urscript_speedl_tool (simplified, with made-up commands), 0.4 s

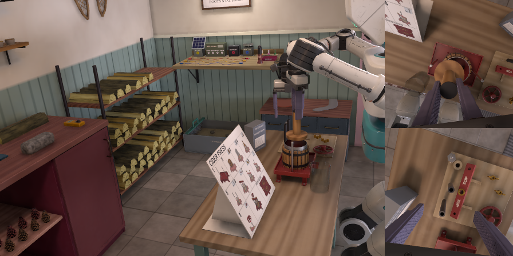R 393 631 1675, 0 100 -1, 96 0 -27, 104. L 361 531 1402, 0 100 -1, -2 1 100, 31. Base. Camera 1445, -3 36 93, 100 9 0

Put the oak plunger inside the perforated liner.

right: speedl(in_tool([0.000, 0.000, 0.000, 0.00, 0.00, 0.00]), a=5)
right: rq_move(48)
left: speedl(in_tool([-0.009, 0.046, 0.046, 0.00, 0.00, 0.00]), a=5)
left: rq_move(215)
set_base([0.000, 0.000, 0.000])
